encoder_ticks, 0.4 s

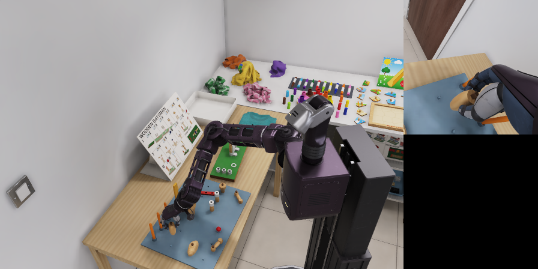R joints 75 41 -111 96 29 -52 89, 539 -152 113, 0 0 -100, 100 -4 0, 23, tips 13 22 104, 20 57 105, 5 57 105, -9 35 48, -18 34 43. Torso joints 732. Base. Camera 392 758 1335, -1 -77 -63, -99 8 -8
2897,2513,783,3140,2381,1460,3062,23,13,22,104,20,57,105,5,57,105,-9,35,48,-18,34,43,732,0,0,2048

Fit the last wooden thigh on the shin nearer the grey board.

2953,2731,759,3313,2378,1491,2990,7,14,39,99,19,48,103,5,48,102,-9,36,47,-18,35,43,732,0,0,2048
